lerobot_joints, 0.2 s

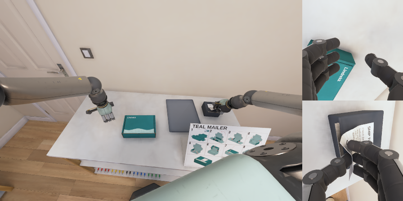R joints 20 90 -57 85 -26 -8 110, 462 -694 928, 44 -21 -87, 78 -38 49, 0, tips 0 -8 144, 23 2 145, 0 6 147, -23 5 145. L joints 101 11 -127 81 -54 4 -15, 633 86 991, 21 2 -98, 97 6 21, 39, tips 0 29 145, 23 -28 146, 0 -28 146, -23 -28 147. Torso joints 872. Base. Head -20 47. Camera 130 -31 1598, 64 -23 -73, -34 -94 0
{"right_j1.pos": 20.4, "right_j2.pos": 89.8, "right_j3.pos": -56.9, "right_j4.pos": 85.2, "right_j5.pos": -25.8, "right_j6.pos": -8.3, "right_j7.pos": 110.4, "right_grip.pos": 0, "right_thumb_x.pos": 0.0, "right_thumb_y.pos": -8.2, "right_thumb_z.pos": 143.7, "right_index_x.pos": 23.0, "right_index_y.pos": 1.7, "right_index_z.pos": 144.7, "right_middle_x.pos": 0.0, "right_middle_y.pos": 5.9, "right_middle_z.pos": 147.1, "right_ring_x.pos": -23.0, "right_ring_y.pos": 5.2, "right_ring_z.pos": 144.7, "left_j1.pos": 101.1, "left_j2.pos": 11.4, "left_j3.pos": -127.1, "left_j4.pos": 81.2, "left_j5.pos": -53.6, "left_j6.pos": 3.6, "left_j7.pos": -15.0, "left_grip.pos": 31, "left_thumb_x.pos": 0.0, "left_thumb_y.pos": 28.8, "left_thumb_z.pos": 144.9, "left_index_x.pos": 23.0, "left_index_y.pos": -27.8, "left_index_z.pos": 146.2, "left_middle_x.pos": 0.0, "left_middle_y.pos": -28.0, "left_middle_z.pos": 146.4, "left_ring_x.pos": -23.0, "left_ring_y.pos": -27.8, "left_ring_z.pos": 147.0, "t1.pos": 872.1, "forward.pos": 0.0, "left.pos": 0.0, "turn_left.pos": 0.0, "pan.pos": -20.0, "tilt.pos": 47.0}

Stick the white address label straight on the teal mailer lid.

{"right_j1.pos": 22.2, "right_j2.pos": 91.0, "right_j3.pos": -55.0, "right_j4.pos": 85.8, "right_j5.pos": -29.6, "right_j6.pos": -7.7, "right_j7.pos": 110.5, "right_grip.pos": 0, "right_thumb_x.pos": 0.0, "right_thumb_y.pos": -3.2, "right_thumb_z.pos": 141.4, "right_index_x.pos": 23.0, "right_index_y.pos": 1.0, "right_index_z.pos": 144.4, "right_middle_x.pos": 0.0, "right_middle_y.pos": -0.5, "right_middle_z.pos": 144.4, "right_ring_x.pos": -23.0, "right_ring_y.pos": 4.6, "right_ring_z.pos": 144.4, "left_j1.pos": 101.1, "left_j2.pos": 11.4, "left_j3.pos": -127.1, "left_j4.pos": 81.2, "left_j5.pos": -53.6, "left_j6.pos": 3.7, "left_j7.pos": -15.0, "left_grip.pos": 31, "left_thumb_x.pos": 0.0, "left_thumb_y.pos": 29.3, "left_thumb_z.pos": 145.0, "left_index_x.pos": 23.0, "left_index_y.pos": -28.2, "left_index_z.pos": 146.2, "left_middle_x.pos": 0.0, "left_middle_y.pos": -28.1, "left_middle_z.pos": 146.3, "left_ring_x.pos": -23.0, "left_ring_y.pos": -27.6, "left_ring_z.pos": 147.1, "t1.pos": 872.1, "forward.pos": 0.0, "left.pos": 0.0, "turn_left.pos": 0.0, "pan.pos": -19.9, "tilt.pos": 47.0}
